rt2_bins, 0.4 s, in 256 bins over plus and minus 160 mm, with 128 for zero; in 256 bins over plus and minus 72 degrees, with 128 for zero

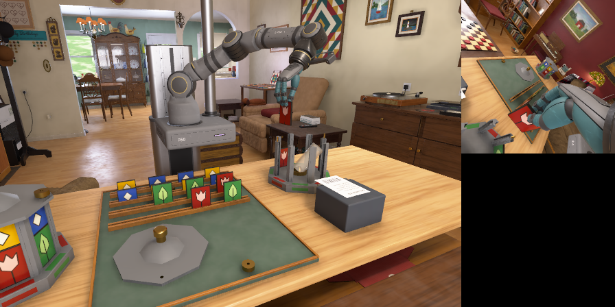R 501 205 269, 0 -4 -100, 18 -98 4, 0, tips 14 33 104, 18 46 105, 4 45 105. Base. Camera 1179 -257 381, -88 36 -32, 39 92 -2

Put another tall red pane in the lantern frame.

0 128 128 105 129 128 128 255 128 128 128 128 128 128 128 128 128 128 128 128
